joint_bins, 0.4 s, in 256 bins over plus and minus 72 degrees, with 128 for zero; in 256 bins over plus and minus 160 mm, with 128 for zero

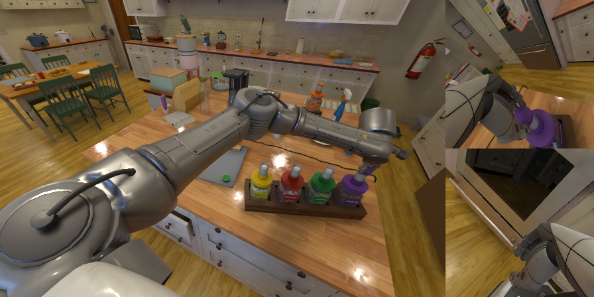R joints -1 16 -73 20 -130 43 2, -20 -319 471, 0 1 -100, -93 -37 -1, 30, tips 15 28 134, 25 74 135, 6 74 135, -11 74 131. L joints 89 18 -86 69 65 -50 53, 773 -130 1147, 0 -1 -100, -88 47 0, 32, tips 14 -26 134, 26 -74 135, 7 -73 135, -11 -47 60. Torso joints 895. Base. Head 35 40. Camera 123 47 1603, 63 44 -64, 57 -82 0

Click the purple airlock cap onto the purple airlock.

128 128 128 128 128 128 128 73 128 128 128 128 128 128 128 128 128 128 128 128 128 128 128 129 127 127 129 41 128 128 128 128 128 128 128 128 128 128 128 128 128 128 128 128 128 128
